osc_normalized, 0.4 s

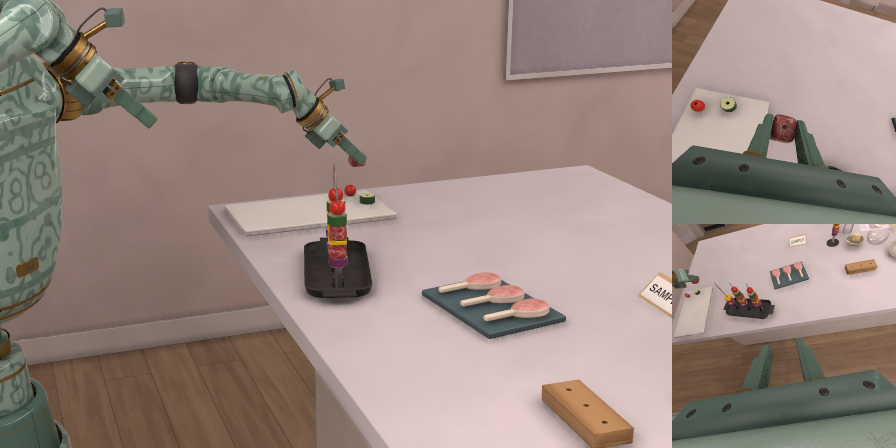R 525 -125 391, 48 52 -70, 74 -68 1, 34. L 567 573 165, 53 47 -71, 67 -74 0, 30. Base. Camera 1447 -1416 734, -40 86 -32, 91 42 -1

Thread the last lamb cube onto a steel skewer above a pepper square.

[0.000, 0.000, 0.000, 0.000, 0.000, 0.000, 0.38, -0.021, -0.500, 0.293, -0.005, -0.006, -0.161, 0.48, 0.000, 0.000, 0.000]
